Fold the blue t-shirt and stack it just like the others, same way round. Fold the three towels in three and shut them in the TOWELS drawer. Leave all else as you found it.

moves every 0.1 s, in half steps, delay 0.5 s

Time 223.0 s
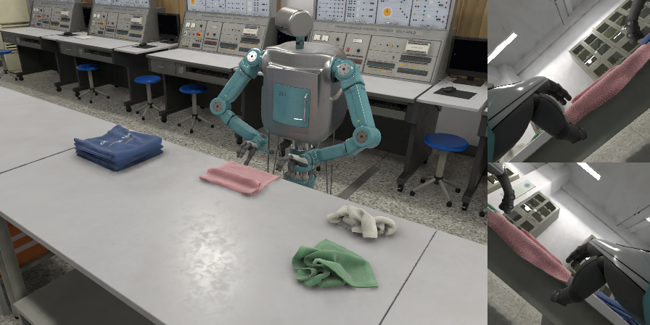C525 R496700689461550423477413456066t515506625i521587626m504587625e467660770 L539700655441550437534587536066t515494625i521413626m504413625e628660660

hold
hold
R498500495 L497500497
R494500492 L494502492
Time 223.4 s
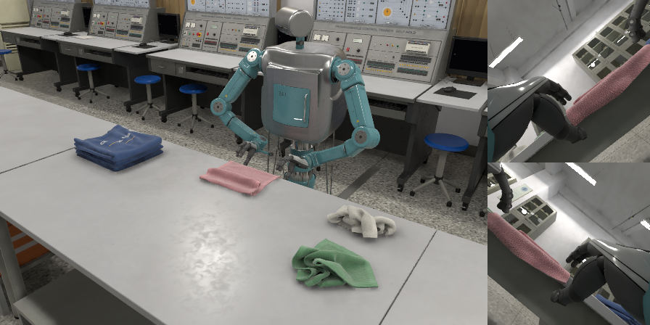C525 R496700689460547421479412458066t515506625i521587626m504587625e467661769 L539700654439547436532588534066t515494625i521413626m504413625e627660660

R493500489 L493502489
R494500492 L493500491
R494502492 L493500491
R494502492 L493502491500498500500
R495500490498500499500 L493502489
R495500490 L493500489
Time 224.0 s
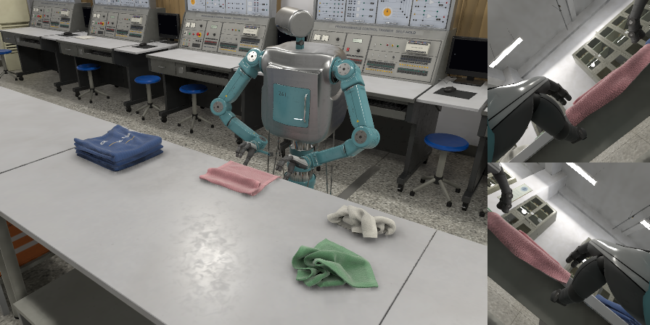C525 R495700687460547421479412458066t515506625i521587626m504587625e467660769 L538700653439547436532588534066t515494625i521413626m504413625e627660660

R493500491 L493500489
R493500491 L493502491
R493500491 L493502491
R495500490e498496489 L493500491
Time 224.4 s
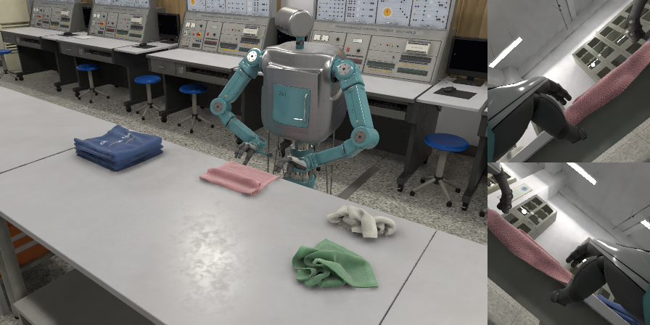C525 R494700686460547421479412458066t515506625i521587626m504587625e467660768 L537701651440547435532588535066t515494625i521413626m504413625e626660659

R495500490 L494500492
R494500492 L494500492
R494500492 L493500491
R494500492 L493500489
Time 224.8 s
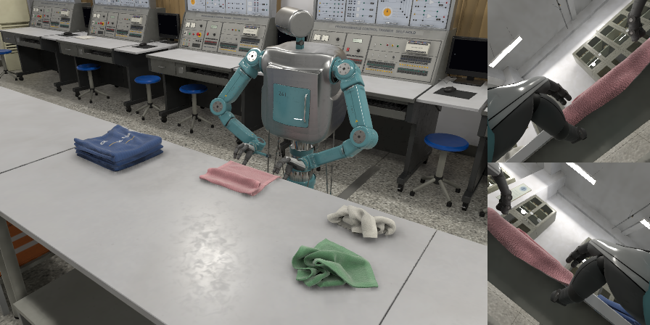C525 R492700684460547421479412458066t515506625i521587626m504587625e467660767 L535701649440547435532588535066t515494625i521413626m504413625e625660659

R494500492 L493500489
R493500491 L493500491
R493500491 L493500491
R494500492 L495500490e492496493
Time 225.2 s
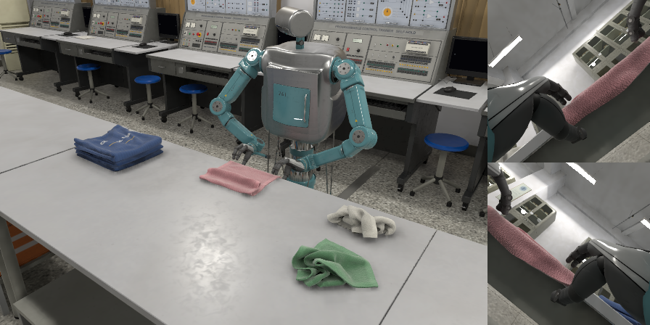C525 R491700681460547421479412458066t515506625i521587626m504587625e467659766 L534701647440547435532588535066t515494625i521413626m504413625e624660658

R494500492 L495500490
R495500490 L493500491
R494500492 L493500491
R494498492 L493500489
